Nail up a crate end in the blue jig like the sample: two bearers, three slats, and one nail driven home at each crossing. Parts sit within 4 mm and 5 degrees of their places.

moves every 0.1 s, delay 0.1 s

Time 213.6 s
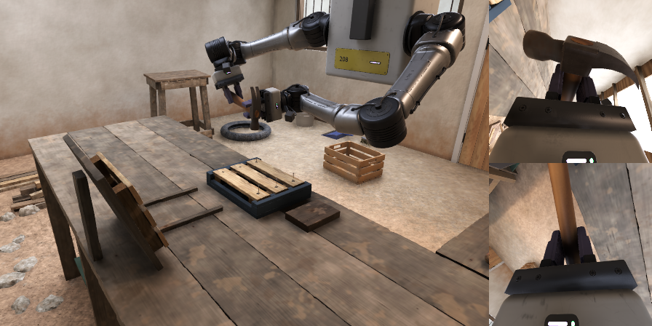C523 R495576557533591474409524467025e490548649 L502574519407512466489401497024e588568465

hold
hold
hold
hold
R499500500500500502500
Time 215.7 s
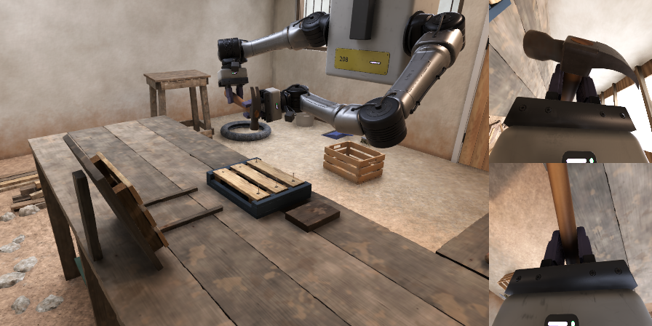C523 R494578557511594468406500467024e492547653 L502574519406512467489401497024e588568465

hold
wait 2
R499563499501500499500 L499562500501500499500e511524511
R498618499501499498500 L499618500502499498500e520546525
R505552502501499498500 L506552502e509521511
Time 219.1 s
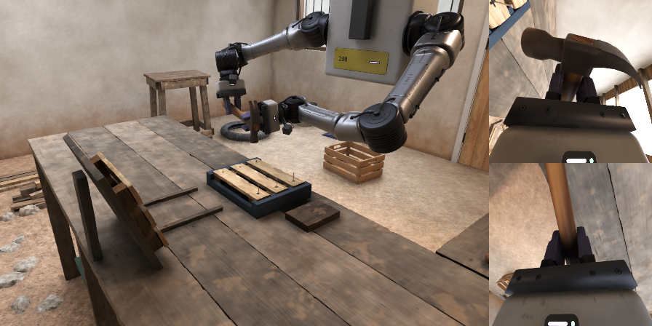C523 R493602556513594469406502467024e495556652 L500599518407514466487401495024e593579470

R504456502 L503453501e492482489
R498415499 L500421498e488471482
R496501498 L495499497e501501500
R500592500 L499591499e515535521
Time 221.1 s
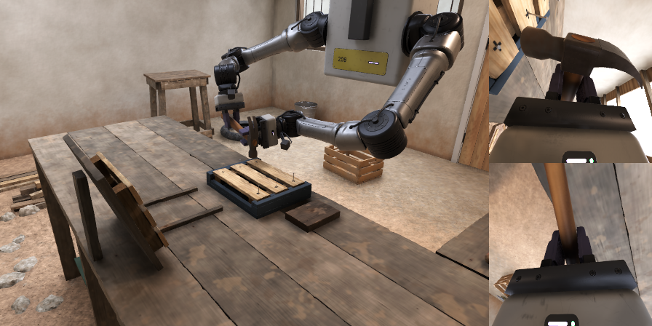C523 R493605556513594470406503467024e494555651 L500602518407514466487401495025e592578470

R497399501499500503500 L500403499501499503500e485465480
R494422500500499502500 L494420498
R499475501 L498472498
hold
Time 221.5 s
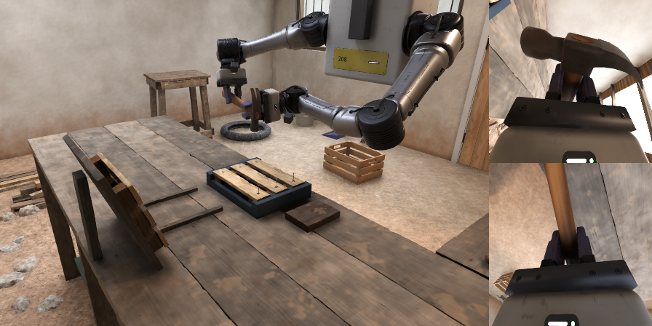C523 R493578556509594468406498466024e491547652 L501575519407511466490401496024e589570466

hold
R496559500501500498500 L494557498500501500500e511521509
R495618500501501496500 L492616498500501498500e519542524
R504573504501501496500 L502570501500501497500
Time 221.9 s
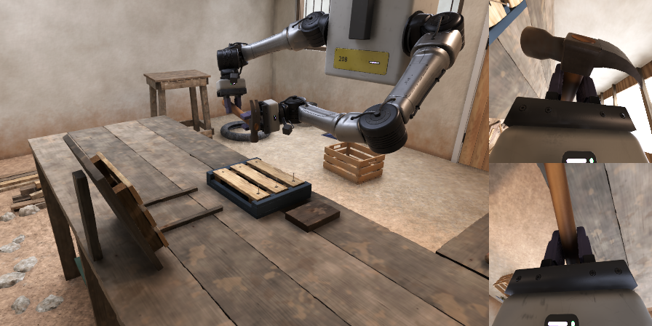C523 R492602556511594468405500467024e495556652 L499599518407513467488401495024e593579470

R505458504 L504454502e492481489
R497416500 L499419498e488470482
R494501498 L493499497
R500592500e512531498 L498590499e515535521
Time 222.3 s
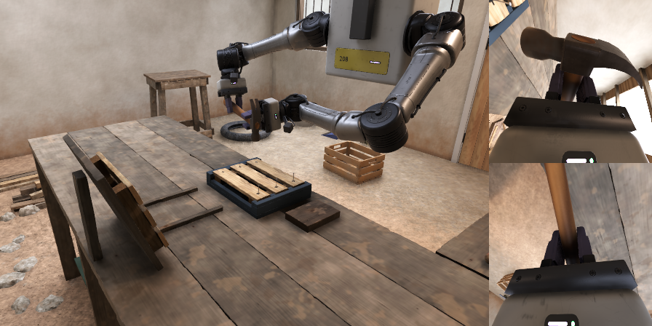C523 R491590556511594468405501468024e494552653 L498588518407514467487401495024e591575468

R509548504501500498500 L509546503e507516509
R505436503 L505433502e488473485
R496426499 L497427498
R494524498 L493522497e504509505
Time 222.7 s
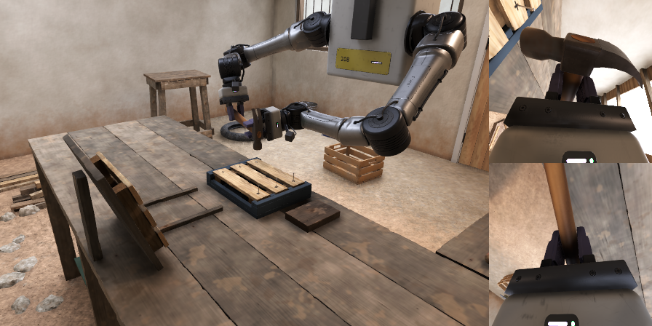C523 R493586557512594469405501467024e493549653 L500583519407515467486401495024e590572467

R503594502 L501592500e515535521
R510527504 L509524503e505510505
R502419501 L503421500e486469482
R494440499 L494440496
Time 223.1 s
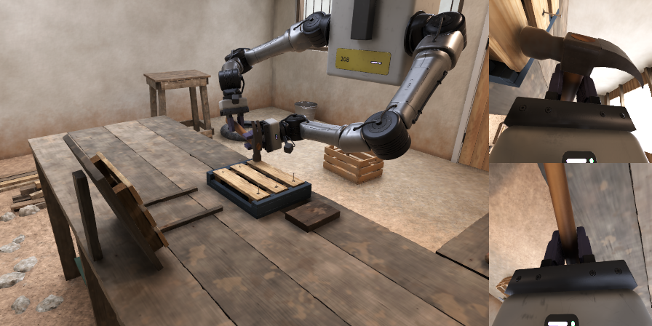C523 R495591557513594469405502467024e493551653 L502588520407515467486401495024e591574468

R494547499 L493544497e509518511
R505591503 L504588501499500501500e516534520
R511504505501500500500 L510501503498500502500e501501500
R500407501500500503500 L502411499500499501500e486466480
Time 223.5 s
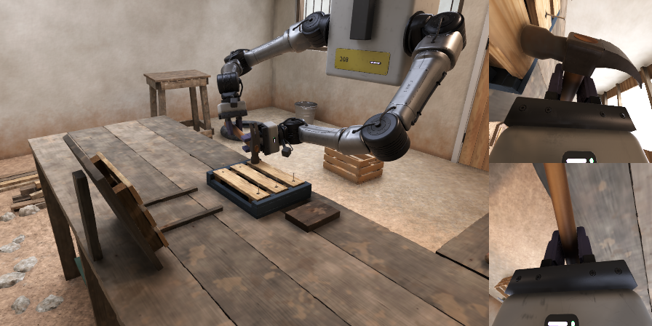C523 R495607557513594469405502468024e495557652 L501602519406513468487401498025e594580471

R494410499 L495409497501499503500e485467484
R497462500 L497460498
R504498502500500499500
R504503502
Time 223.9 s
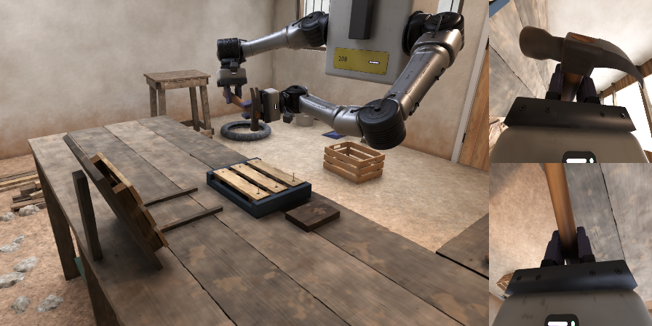C523 R494578557510594468405499467024e492547653 L502575519406512467489401496024e589570466

R498505500 L497502498
R495548499501500499500 L494546497500500500500
R497606499502500497500 L496605498501499498500e517540522
R503586502502500496500 L502585500501499497500e512530519
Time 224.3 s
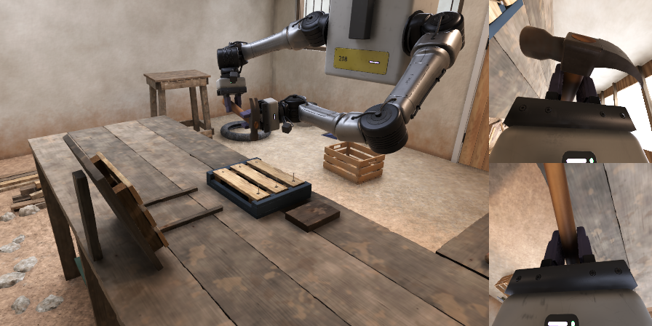C523 R492600556511594469405500467024e494555652 L500597518406513468488401495024e593578470

R503479503 L502476501e495490495
R497411500 L498416499e486468481
R495479499 L495478498e497493495
R499584500 L498582498e514532519
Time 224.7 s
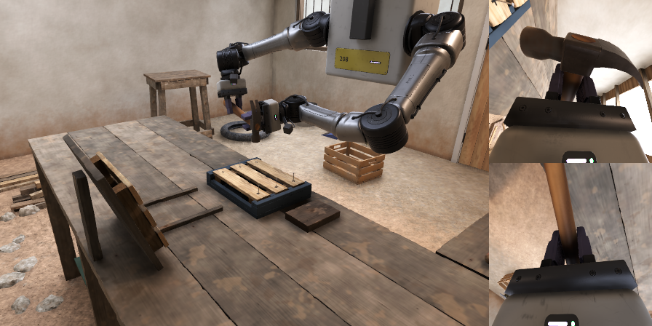C523 R492585556512594468406501467024e493550652 L500582519407514467487401495024e591573467

R508566504501500499500 L508564502499500501500e512525514
R508457504500500502500 L507453503498500503500e494484490
R496397500499500504500 L498401499502500504500e485465480
R494429499 L493427498
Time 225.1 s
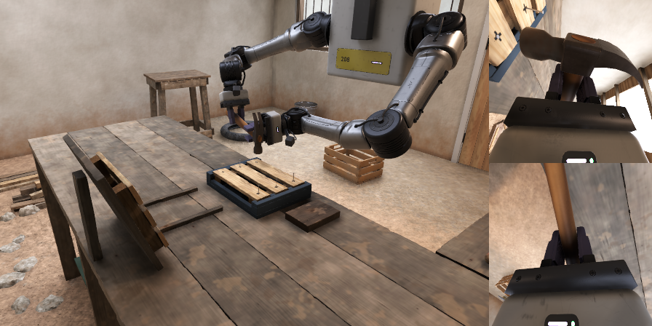C523 R494584557510594468406499467024e493549653 L501581519406511467489401496024e590572467

R500480500 L499477499
R505503502501500499500
hold
L496498498499500501500
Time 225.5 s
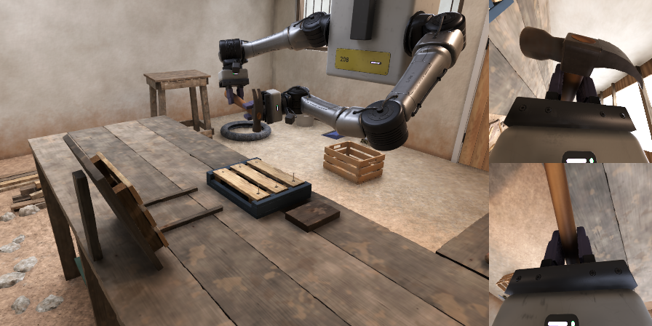C523 R494578557510594468405499467024e492547653 L502576519406511467489401496024e589570466

B503499500
B513499499
L499499499 B526499498
B535498497
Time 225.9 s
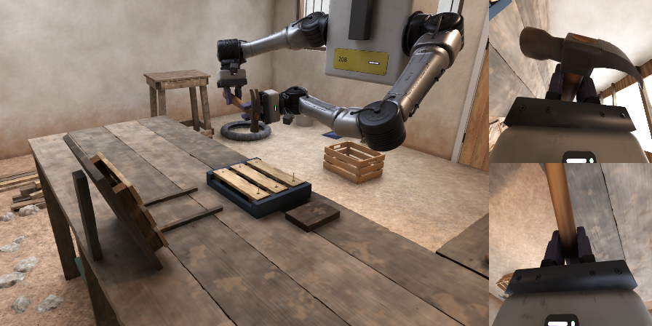C523 R492579556510594468405499468024e490547652 L499576518406512467489401496024e587570465

B535498498
B523499499
hold
R505504504
